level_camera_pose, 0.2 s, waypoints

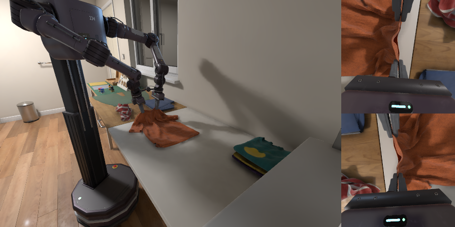R -206 408 1018, 17 97 19, 56 6 -83, 3. L -111 409 1087, -15 99 -2, -55 -6 83, 3. Base. Camera 1305, 0 39 92, 100 1 0
R448602505517597519556506417003 L472602522485599498445494583003 B500500500

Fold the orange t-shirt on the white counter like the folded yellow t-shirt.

R448602506520596518556504417004 L472602523487599495445497583004
